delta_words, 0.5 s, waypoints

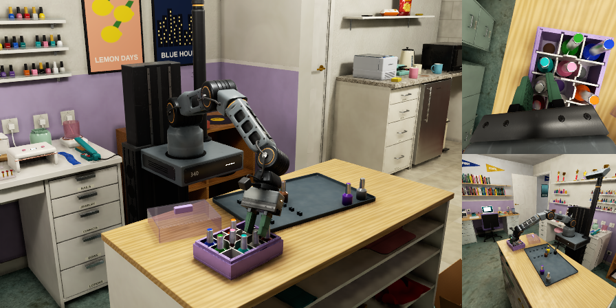R 61 535 1062, -26 82 -51, -89 0 45, 26. Base. Camera 622, 0 30 95, 100 0 0

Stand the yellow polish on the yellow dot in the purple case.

R right 1 up 23 away 1 B500500500
